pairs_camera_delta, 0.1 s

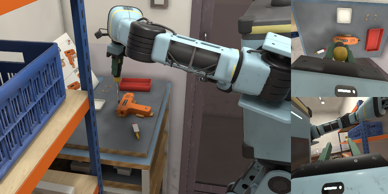R 193 -109 1076, -43 -4 -90, -87 -27 42, 52. L -114 -107 1178, -15 82 55, 38 -46 80, 29. Base. Camera 1571, 0 -87 -49

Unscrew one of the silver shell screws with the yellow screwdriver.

R: position x=+0 y=+0 z=+0 | L: position x=+1 y=-2 z=+0 rotation rx=+0.1 ry=+22.9 rz=+13.0 grip=-29 | base forward=+0 left=+0 turn_left=+0.0
